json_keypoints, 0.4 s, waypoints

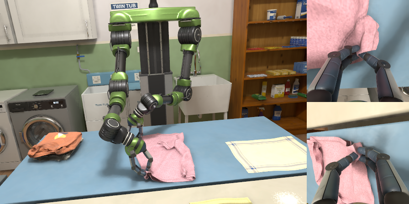R 734 -139 889, 18 29 -94, 3 -96 -29, 0, tips 0 -7 144, 12 7 146, -12 7 146. L 408 -184 880, 0 -13 -99, 13 -98 13, 0, tips 0 9 145, 12 -4 146, -12 -3 146. Base. Camera 1541 -138 1458, -95 6 -31, 8 99 -6
{"right": {"points": [711.8, -173.9, 1001.5, 733.6, -129.3, 891.8, 734.2, -148.4, 885.9], "thumb": [0.0, -7.1, 144.3], "index": [11.5, 7.2, 146.1], "middle": [-11.5, 7.5, 145.9]}, "left": {"points": [408.4, -168.7, 999.0, 409.7, -194.3, 881.4, 407.0, -174.7, 878.8], "thumb": [0.0, 8.6, 145.3], "index": [11.5, -3.9, 145.9], "middle": [-11.5, -3.0, 146.3]}, "base": [0.0, 0.0, 0.000]}

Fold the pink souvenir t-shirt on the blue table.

{"right": {"points": [710.8, -167.0, 1018.4, 733.8, -125.4, 907.8, 734.3, -144.7, 902.5], "thumb": [0.0, 17.7, 129.2], "index": [11.5, -12.9, 135.6], "middle": [-11.5, -12.1, 136.3]}, "left": {"points": [406.0, -138.9, 1035.6, 407.0, -172.6, 920.0, 404.5, -153.1, 916.0], "thumb": [0.0, -18.4, 128.8], "index": [11.5, 15.9, 135.2], "middle": [-11.5, 17.5, 134.7]}, "base": [-0.1, 0.0, 0.000]}
